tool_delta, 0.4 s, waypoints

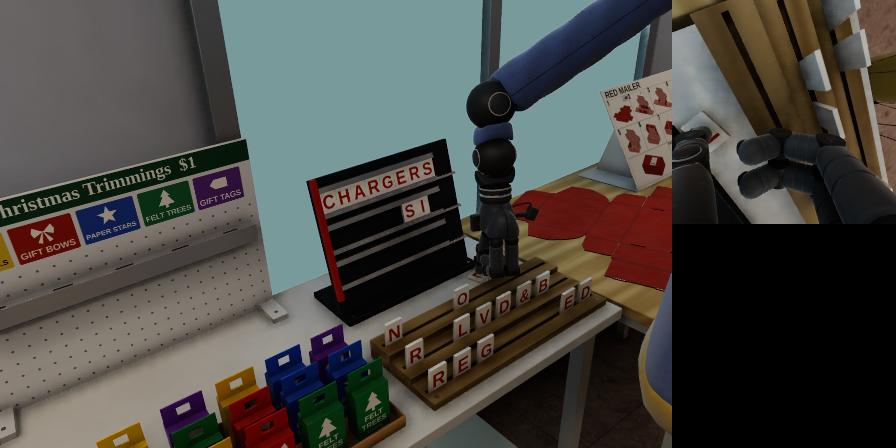R 275 602 905, 2 98 -18, 11 -18 -98, 56, tips 0 -104 171, 15 -25 119, -15 -25 119. Camera 627, -4 43 90, 100 9 0

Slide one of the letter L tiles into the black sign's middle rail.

R500500503500500500499t500501500i500500500m500500500
